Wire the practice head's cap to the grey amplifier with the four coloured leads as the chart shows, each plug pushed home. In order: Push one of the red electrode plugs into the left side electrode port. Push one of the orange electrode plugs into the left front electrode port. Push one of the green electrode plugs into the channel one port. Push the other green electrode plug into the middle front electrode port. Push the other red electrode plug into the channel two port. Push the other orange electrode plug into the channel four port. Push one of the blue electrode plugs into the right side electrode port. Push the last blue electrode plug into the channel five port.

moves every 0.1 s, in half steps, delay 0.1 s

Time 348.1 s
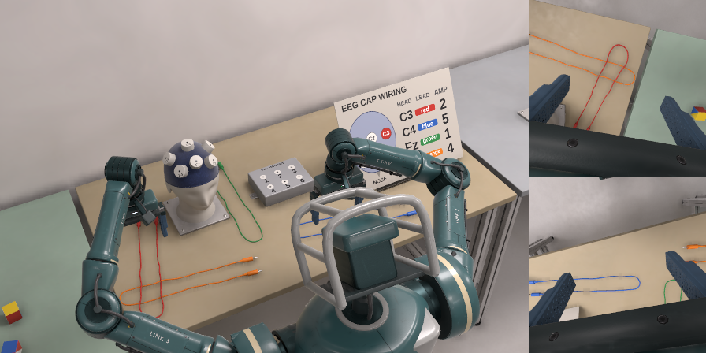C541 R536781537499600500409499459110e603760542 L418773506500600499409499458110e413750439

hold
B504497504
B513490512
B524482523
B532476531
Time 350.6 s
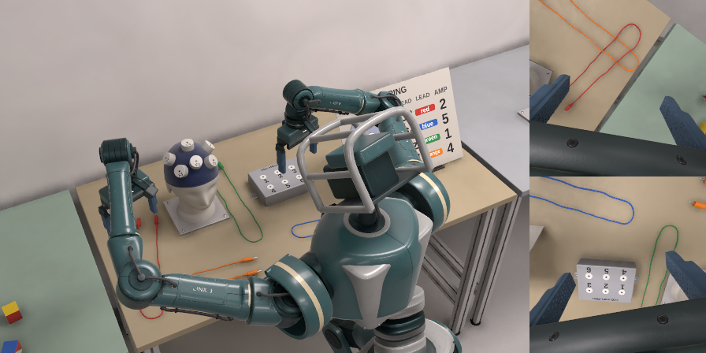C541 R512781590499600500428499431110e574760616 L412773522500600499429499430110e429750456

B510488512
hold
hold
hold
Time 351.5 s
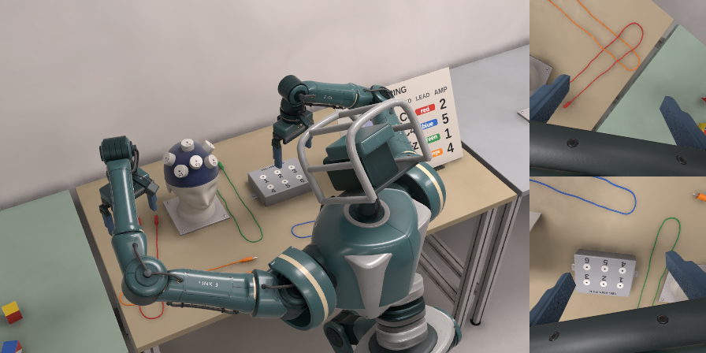C541 R510781595499600500430499428110e570760625 L411773523500600499431499428110e431750459

L498574526515466490460e495526479
L498570526515468490500
L497566527514468488500
L494562530512466487460
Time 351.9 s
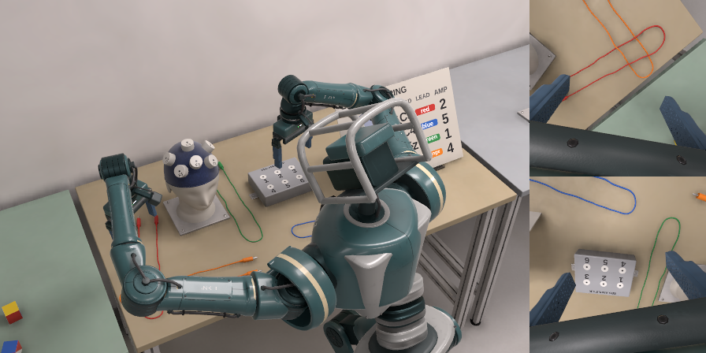C541 R510781595499600500430499428110e570760625 L411788528506599511451513414104e430756454

L488552536511466485460
L483544542509466484460
L478532547509466484460
L475518548508468486460
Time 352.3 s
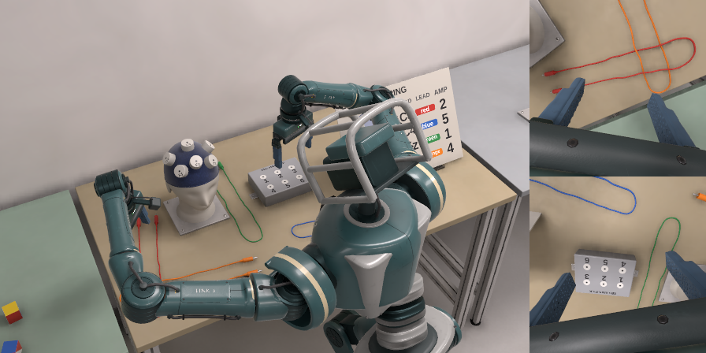C541 R510781595499600500430499428110e570760625 L408799536513597520476523406068e429760458

L475502548508468486464
L472492548508466486500
L472486545505464486500
L473486543505466486500
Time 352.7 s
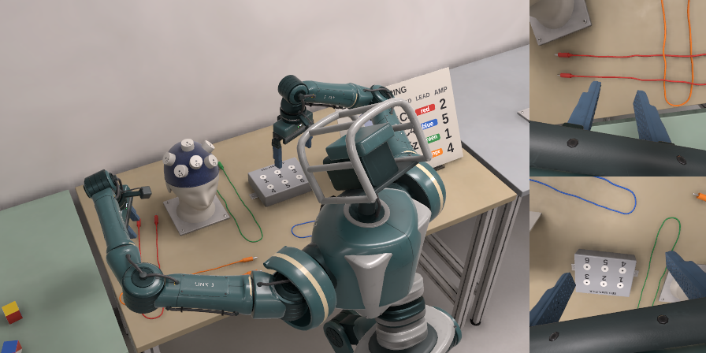C541 R510781595499600500430499428110e570760625 L402799546517594529503529404032e428761467

L477488545505466486500
L480494545505466486500
L485502546504466487500
L489508544504464487500
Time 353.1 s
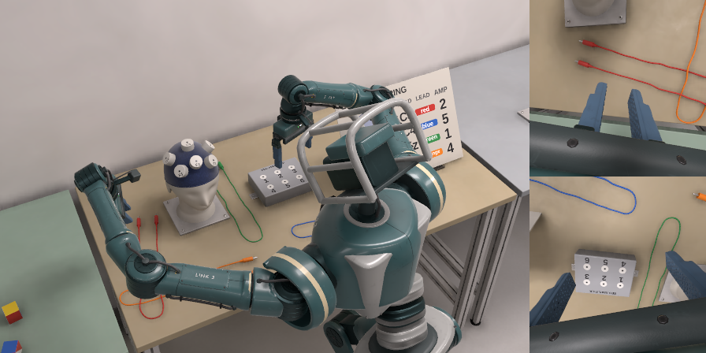C541 R510781595499600500430499428110e570760625 L398797556519591537530530410028e429761475

L492512544504464487500
L491516541507464487500
L496520540507466487500
L498522537507466487500
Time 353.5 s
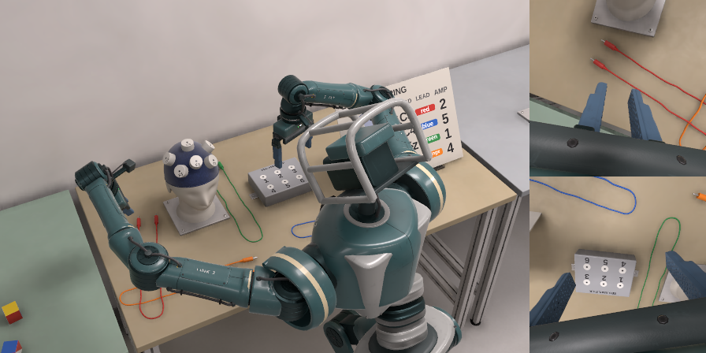C541 R510781595499600500430499428110e570760625 L396800564517588544552529420028e429762479

L503522535505466489500
L504524534505464489500
L503528532505464486500
L504528531507464487500
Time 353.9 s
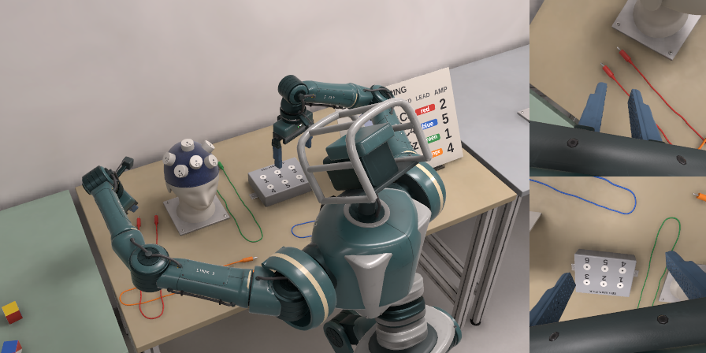C541 R510781595499600500430499428110e570760625 L396805572513585551573526437028e429765480

L505528530507466487500
L507528528507466487500
L507528528508466488500
L508528527508466488500
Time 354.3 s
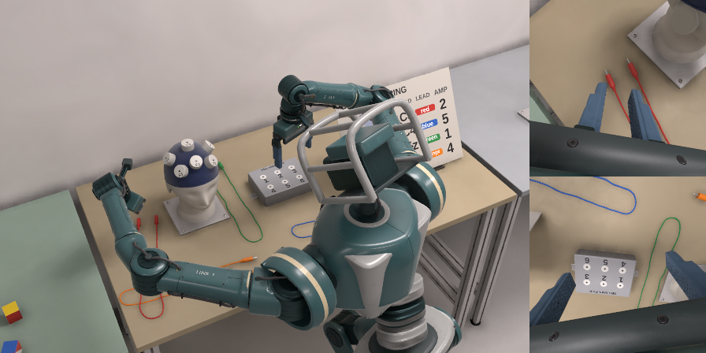C541 R510781595499600500430499428110e570760625 L397811578507582557589521460028e429768480

L507530525509464487500
L505528527509464487500
L505530524509466487500
L508530524511466485500e500504503
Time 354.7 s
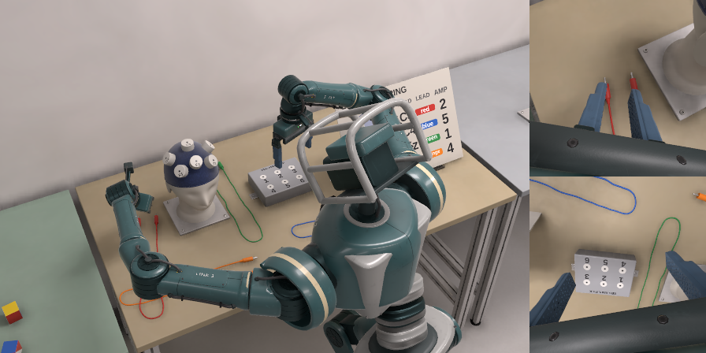C541 R510781595499600500430499428110e570760625 L399818584497577564598513488028e428771480

L508534521512466487500
L508534518511468488500
L510540515510474490500
L512542514508480491500
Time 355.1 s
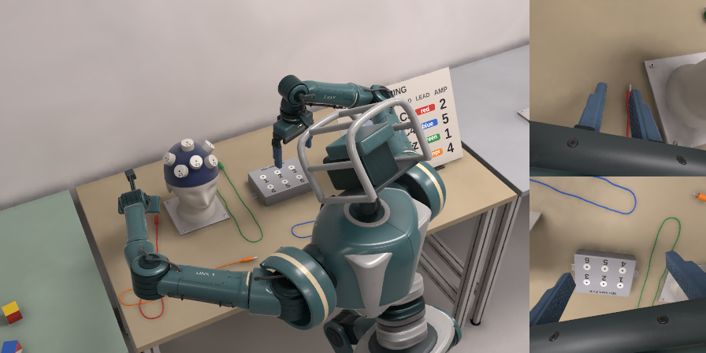C541 R510781595499600500430499428110e570760625 L400824588490573568599505510028e428772480

L509530508505488494500
hold
hold
hold
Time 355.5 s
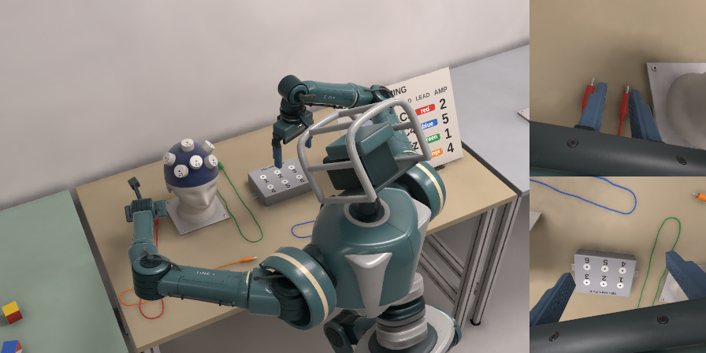C541 R510781595499600500430499428110e570760625 L402830590486570570598500520028e429774481

hold
L514518502499504501500
L527538506499506501500
L524540506499508501500
L510526504500506500500
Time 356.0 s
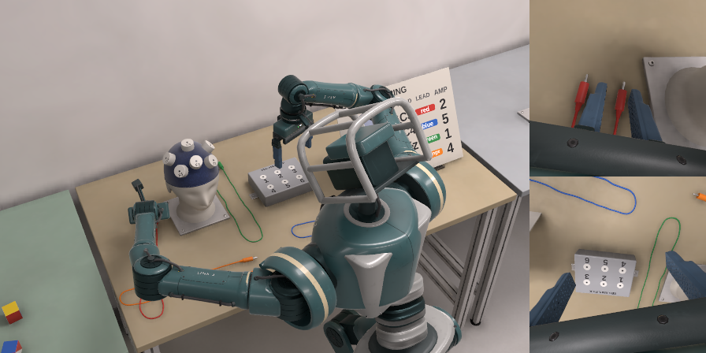C541 R510781595499600500430499428110e570760625 L406835591488571569599501517028e429776482

L501512501
hold
hold
hold
L501504501
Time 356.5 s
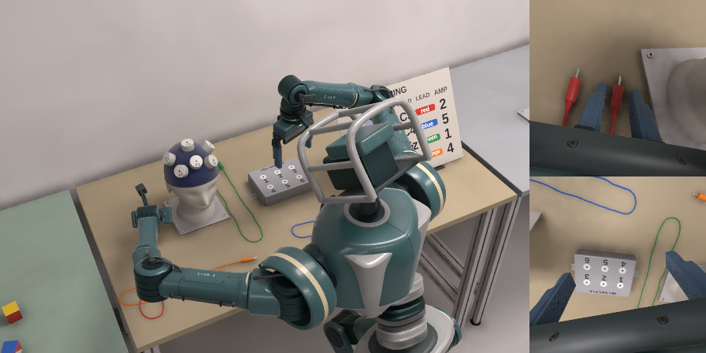C541 R510781595499600500430499428110e570760625 L406837591489571570599500515028e429777483

L501508501
L501510501
L500508500
L500508500
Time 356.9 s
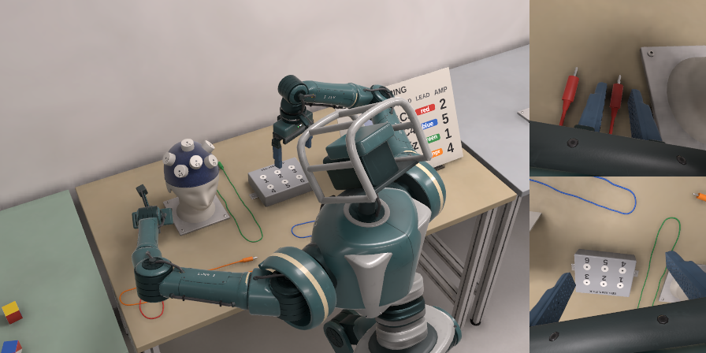C541 R510781595499600500430499428110e570760625 L406838591489571570599500515027e429778483

L500500500
hold
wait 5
L500502500
L500502500500500500473
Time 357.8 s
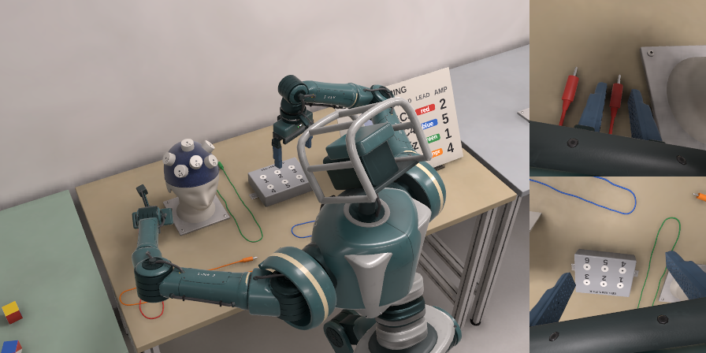C541 R510781595499600500430499428110e570760625 L407838591489571570599500515028e429778483

hold
hold
hold
hold
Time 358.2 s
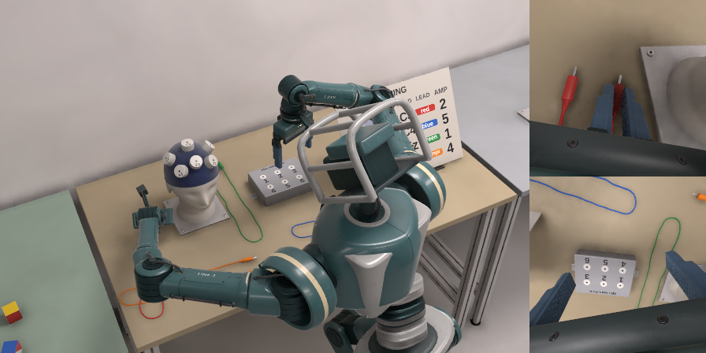C541 R510781595499600500430499428110e570760625 L407838591489571570599500515011e429778483

hold
hold
hold
L491460483499498499500
L489420465500496494500
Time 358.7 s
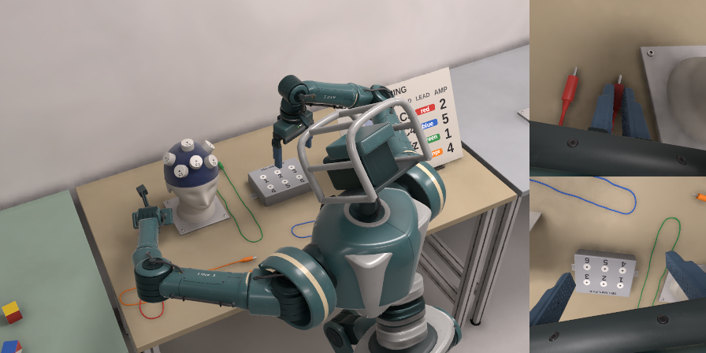C541 R510781595499600500430499428110e570760625 L407838591489571570599500515011e429778483

L508412442501490487500
L538438424501484479500
L558452417501480476500
L567452423502476474500
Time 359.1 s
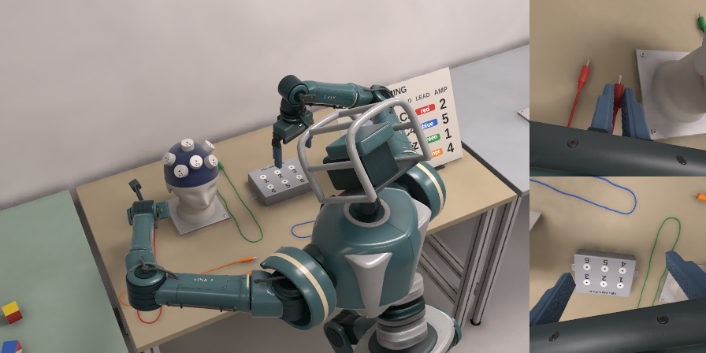C541 R510781595499600500430499428110e570760625 L409824580490572569597492522011e427770469

L576444437501474473500e509466432
L580440452498474473500
L581436472498472473500
L580432487499470475500
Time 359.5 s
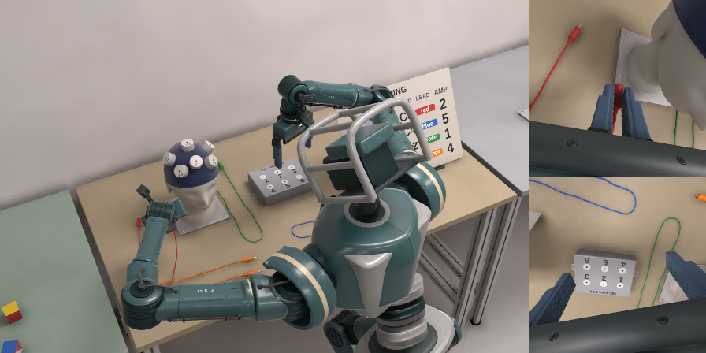C541 R510781595499600500430499428110e570760625 L424812566491573568588475540011e429763454

L574434500498468476500
L570436510496468477500
L564440519498468479500
L559444525498468479500e507452554
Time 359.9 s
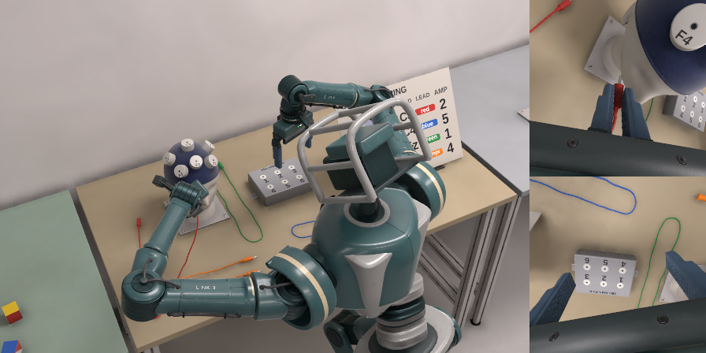C541 R510781595499600500430499428110e570760625 L439798565488576564571461559011e430756457

L552446532498466479500e512448563
L545450540498466479500e515452566
L538454544498466482500
L534456546498466482500
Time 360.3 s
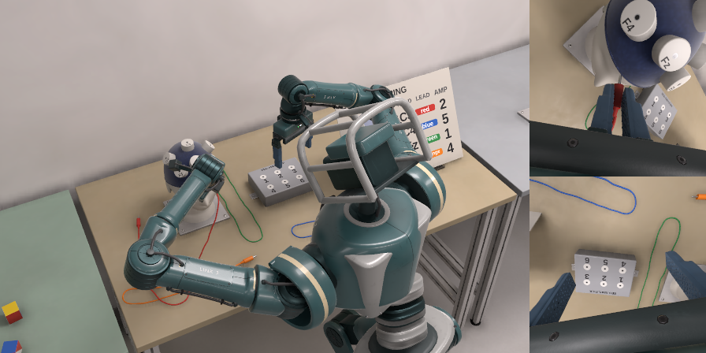C541 R510781595499600500430499428110e570760625 L450787572484579559548454574011e432746469

L529460549498466482500
L524464550498466482500
L520466552497464483500
L519468553497464483500
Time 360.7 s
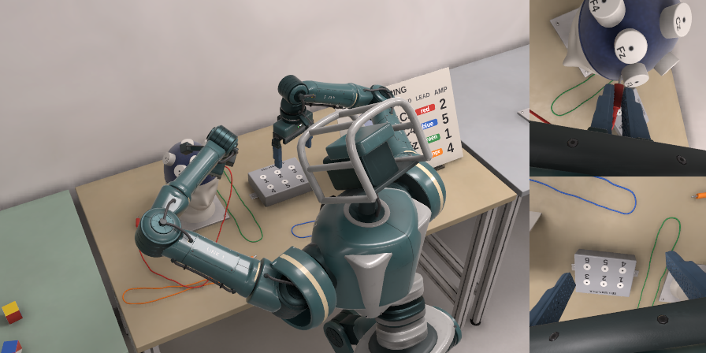C541 R510781595499600500430499428110e570760625 L457778582480582553521451584011e437739484

L516470553498466485500
L513474553497464486500
L512476552497464486500
L510476553498464487500
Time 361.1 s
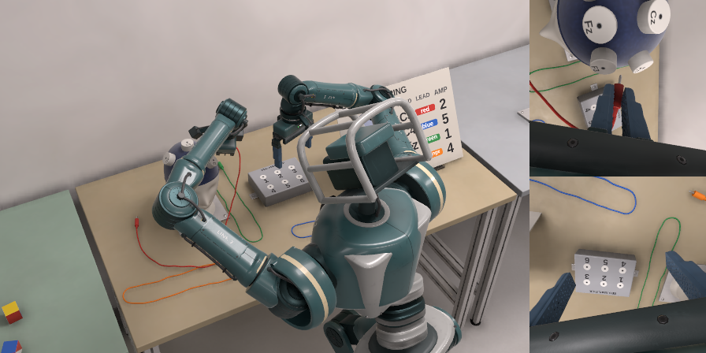C541 R510781595499600500430499428110e570760625 L460772593477586545493452587011e446734499

L507476554498464487500
L506478552498464487500
L503480552498464487500
L500484552498462487500
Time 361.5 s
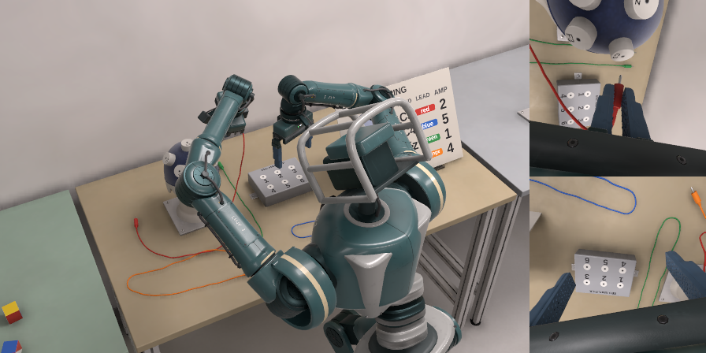C541 R510781595499600500430499428110e570760625 L462767605474589537465456583011e457732513

L492494547497462489500
L481504537497464489500
L468520514498470493500
L462530491498478496500
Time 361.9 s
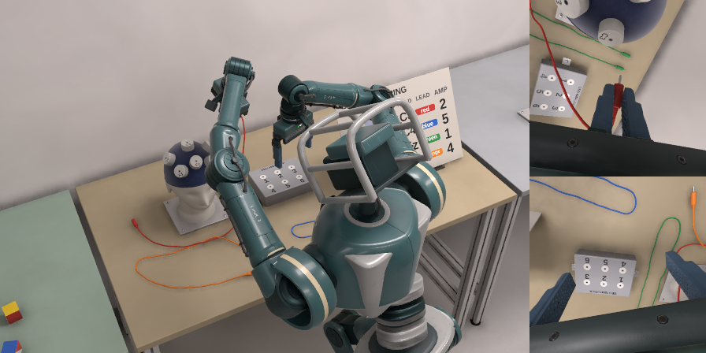C541 R510781595499600500430499428110e570760625 L460765614474593527440462571011e472736527

L471524487500488497500
hold
L500500500
hold
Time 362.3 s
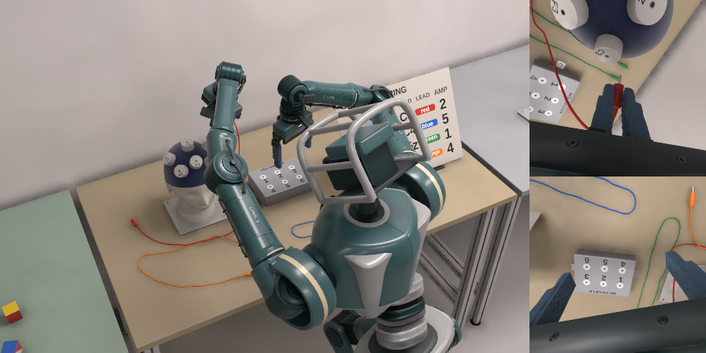C541 R510781595499600500430499428110e570760625 L455769613474593524432464564011e470738527

hold
hold
L508508486
L513518474
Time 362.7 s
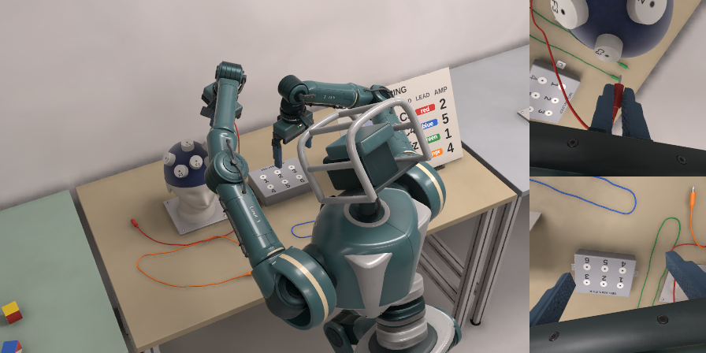C541 R510781595499600500430499428110e570760625 L455770613473593524432464564011e470738527

L508518474
L502512483
L500506492
hold
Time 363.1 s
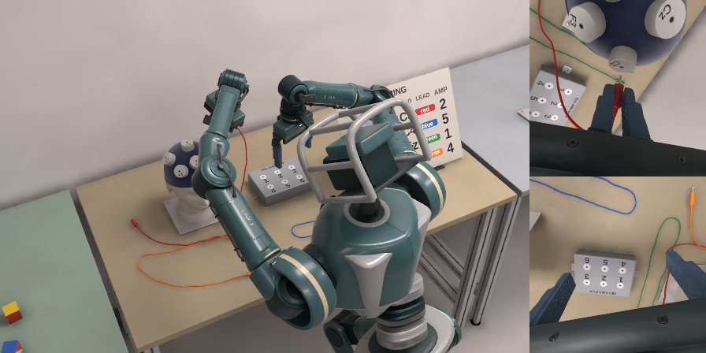C541 R510781595499600500430499428110e570760625 L457773608473593524433464564011e463736522

hold
hold
hold
hold
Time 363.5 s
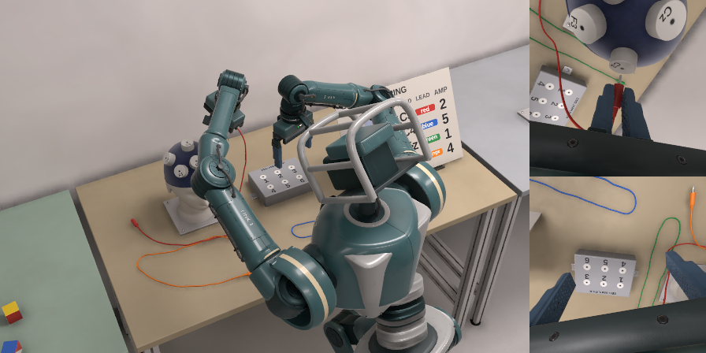C541 R510781595499600500430499428110e570760625 L456773608474593524432464564011e463736522

L496506499
L490510496
L489510495
L490508496
L491508497
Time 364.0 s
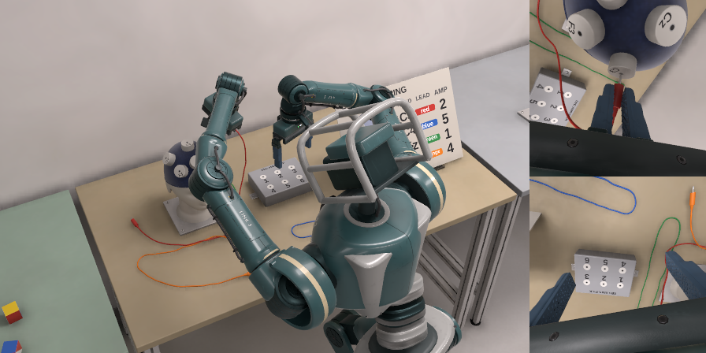C541 R510781595499600500430499428110e570760625 L455775607474593524432464565011e461737521

L493508496
hold
hold
hold
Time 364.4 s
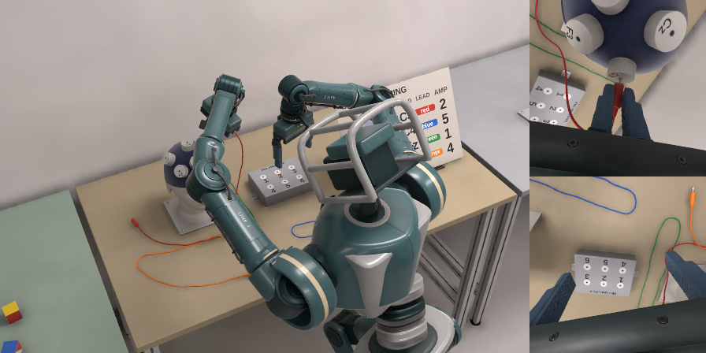C541 R510781595499600500430499428110e570760625 L454775607474593525433464565011e460737520

hold
L490510496
L483516492
L478520491
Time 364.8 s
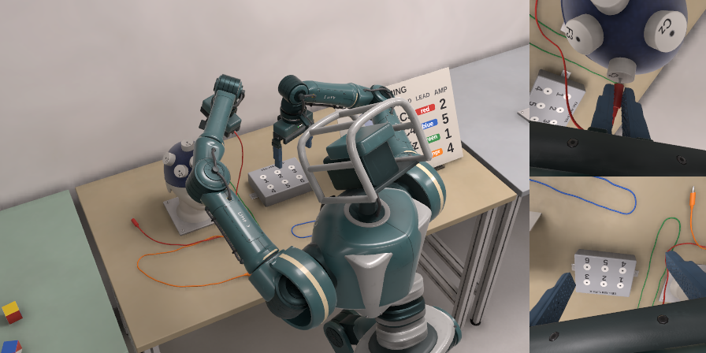C541 R510781595499600500430499428110e570760625 L454776607474593525433464565011e460737520

L478520491
L480520492
hold
hold
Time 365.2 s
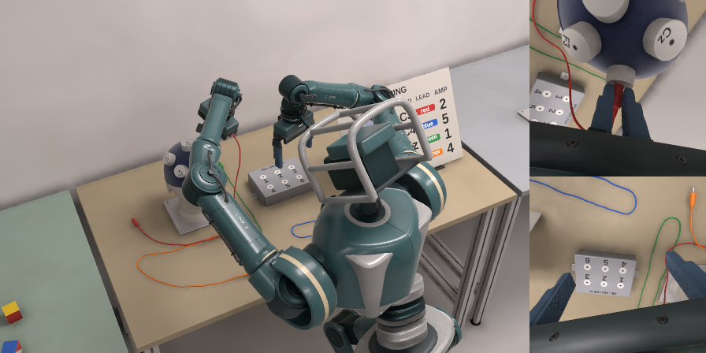C541 R510781595499600500430499428110e570760625 L452777606474593526433464565011e458738518

hold
L491508495
L497502497
L500500500
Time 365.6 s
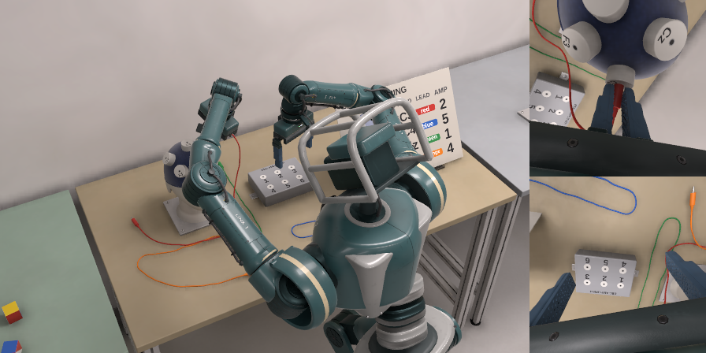C541 R510781595499600500430499428110e570760625 L452777606474593526433464565011e458738518

L501498499
L501498499
hold
hold
L501498499500500500516
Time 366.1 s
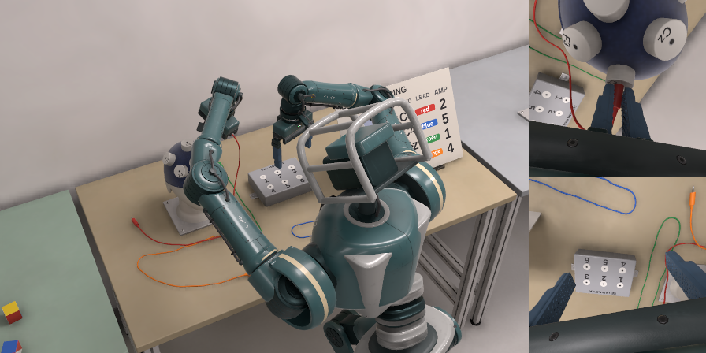C541 R510781595499600500430499428110e570760625 L452777606474593524432464564011e459738519

hold
hold
hold
hold
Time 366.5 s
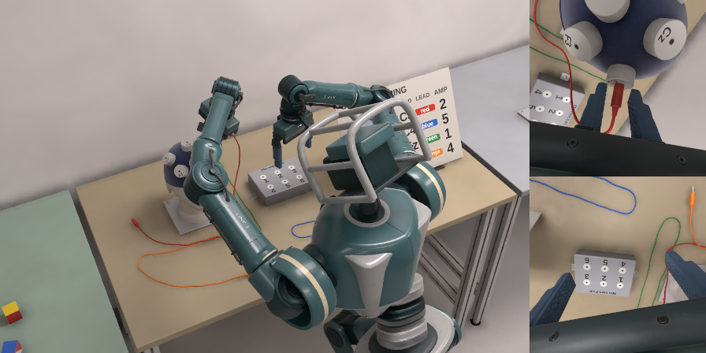C541 R510781595499600500430499428110e570760625 L453777606474593525433464564027e459738519

hold
L512458490
L525416479
L530394474500502503500
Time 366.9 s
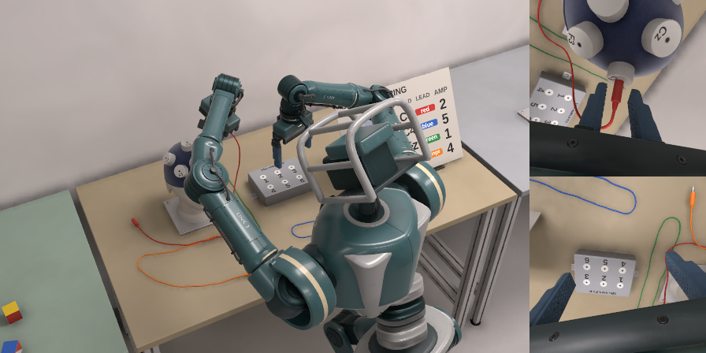C541 R510781595499600500430499428110e570760625 L454771605474593524432464564027e459737519

L526402469502504504500
L515416454505514510500
R499492499500502497460 L503432435508524515500
R489458498497506486460e485440484 L483466419511528518500e440472394
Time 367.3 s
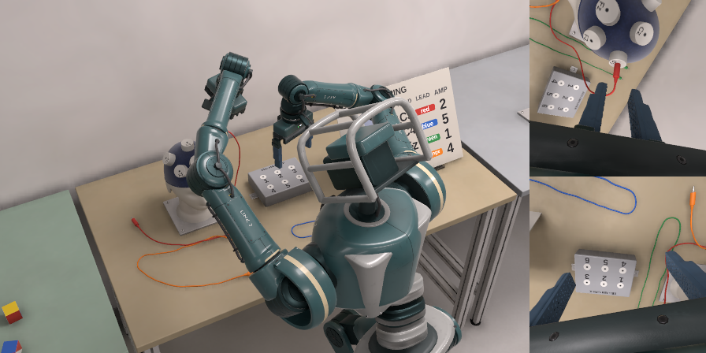C541 R510781595499600500430499429110e570760625 L459751597470591529439459568027e462727513

R479422496493512475460e476380461 L469496408509530520500
R473406485493518472460e470358439 L457514402508528521500
R472420471493518472460e465368423 L456514404509528522500
R479480453493520475460e468408432 L457510405509528522500
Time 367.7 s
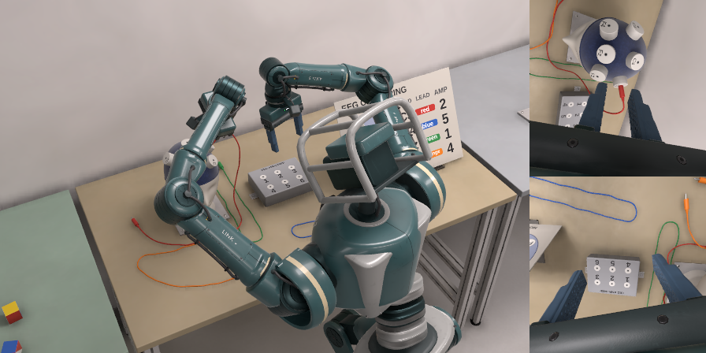C541 R505764592519598493424510436071e563733613 L451751575464582544465445576027e445725483

R485544440495520476500e472450454 L456504404506528522500
R494584439494522480500e474490481 L454498405505526524500
R498592443492522485500e475514501 L453494407507526525500
R500594448493522490500e476528511 L453492407505526527500
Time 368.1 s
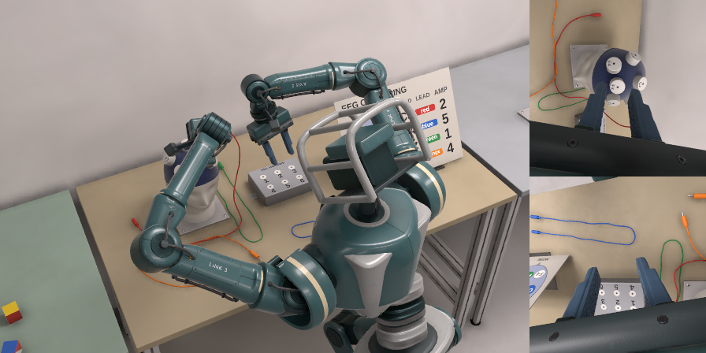C541 R503775581530594486417519447041e559727607 L443751557461574554488437577027e439731463

R497594448491524495500e479534513 L453490407505524527500
R491596448489524498500 L454490405505524527500
R483596451487524502500 L459492404505524527500
R471594451486526506500 L460494402505524527500
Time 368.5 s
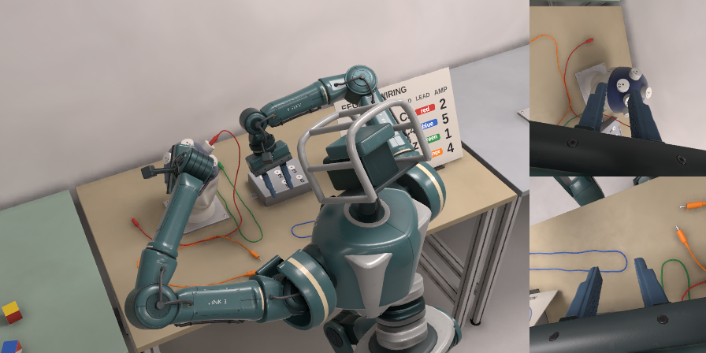C541 R501795570531591474410519460040e554734610 L433749537458563565515434574027e438745439

R459590453485526510500 L461498401505524527500
R441580461484526515500 L461500401507522528500
R425572469482526516500 L463500399505522530500
R419566479484520515500 L465500399505522530500
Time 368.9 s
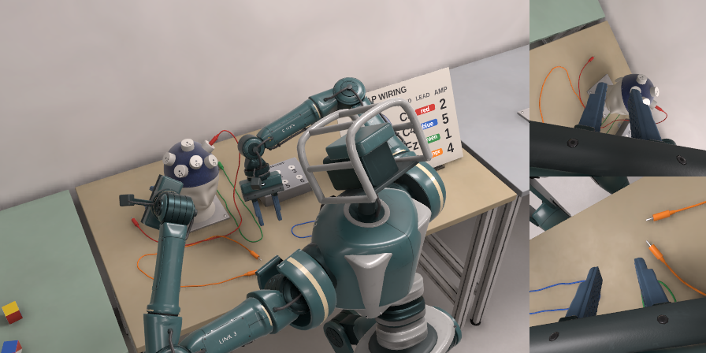C541 R491813561518589459403509477040e548745612 L425748516459551575540436566027e446764418

R425564487486516512500 L469500408505518530500
R452564493492510509500 L480500440503512520500
R480560498 L492500479e508518497
R496536502
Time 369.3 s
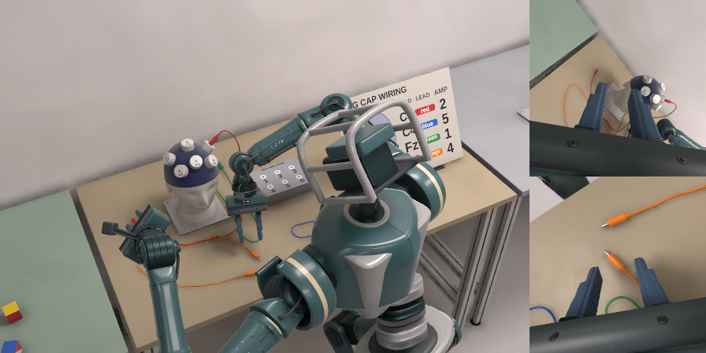C541 R478827558508587451401501486040e541757612 L420748500460542582558442558027e457779406

hold
hold
hold
R509516484 L500500500
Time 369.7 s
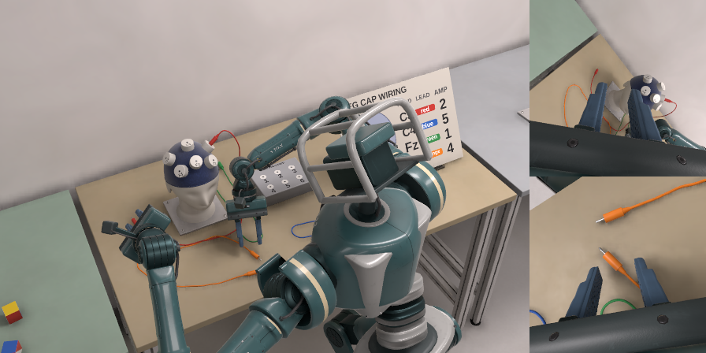C541 R478830558507587451401500486040e540760612 L420748500460542581558442558027e457780407

R517532470
R515534475e494510497
R505522491499502501500e500502500
R500512500e500500500
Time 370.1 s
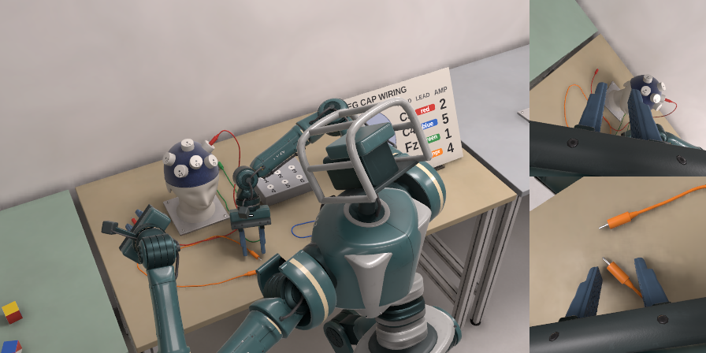C541 R480836554507587451401500486040e539761612 L420748500460542581557442558027e457780407

R499504501500500500500e500502500
hold
hold
hold
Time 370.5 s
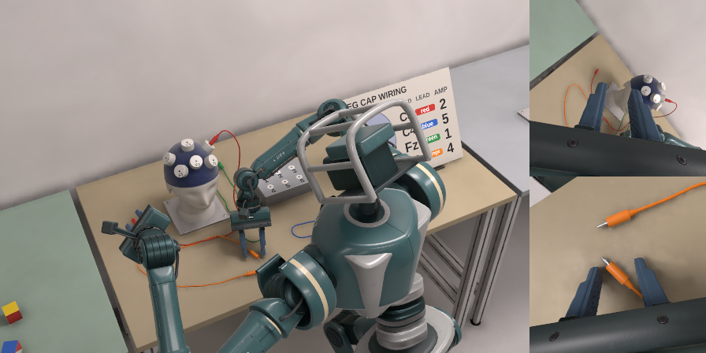C541 R480837554507587450401500486040e539762612 L420748500460542581557442558027e457780407

R501502499
R503504500
R503506500
R500506500
R500508500
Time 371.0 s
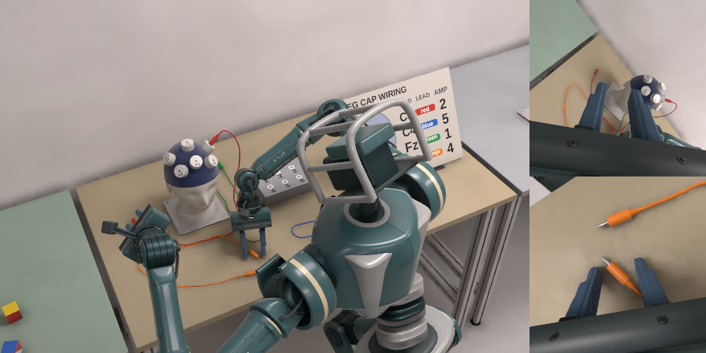C541 R481837554506587450401500486040e539762612 L420748500460542581557442558027e457780407

R500500500
hold
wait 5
R500502500500500500460
hold
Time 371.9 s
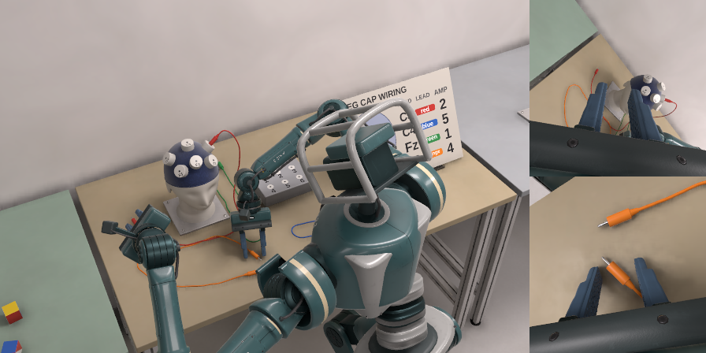C541 R481837554507587450401500486040e539762612 L420748500460542581557442558027e457780407

hold
hold
hold
hold
